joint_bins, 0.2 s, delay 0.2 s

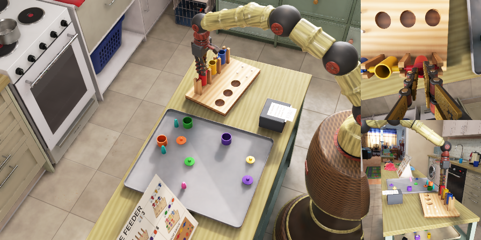R joints 36 43 20 57 0 58 -4, 642 -445 149, 1 -2 -100, 53 85 -1, 10. Torso joints 249. Base. Camera 557 1012 1580, 9 -63 -77, -100 -6 -7

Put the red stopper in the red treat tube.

128 127 128 128 128 129 128 0 128 128 128 128
